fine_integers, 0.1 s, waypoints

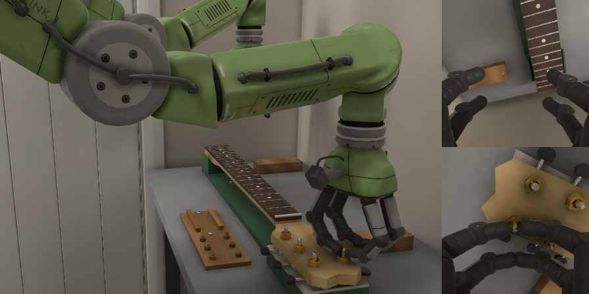R 473 -122 914, 0 0 -100, -45 89 0, 7, tips 18 -12 131, 18 12 131, -18 6 129, -18 -6 129. L 482 412 1015, 0 0 -100, -97 26 0, 66, tips 19 41 146, 18 -41 146, -18 -41 146, -18 41 146. Base. Camera 159 -706 1222, 22 94 -24, 97 -23 0
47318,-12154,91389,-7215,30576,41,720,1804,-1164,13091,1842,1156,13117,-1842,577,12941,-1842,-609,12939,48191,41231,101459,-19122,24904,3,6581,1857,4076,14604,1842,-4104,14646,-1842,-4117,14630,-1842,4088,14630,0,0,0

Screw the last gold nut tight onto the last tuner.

47370,-12282,91335,-5607,30921,33,0,1810,-492,12771,1842,-44,12517,-1842,-120,12553,-1842,191,12539,48191,41261,101444,-19127,24910,0,6645,1857,4093,14605,1842,-4183,14649,-1842,-4204,14632,-1842,4176,14633,56,60,-4
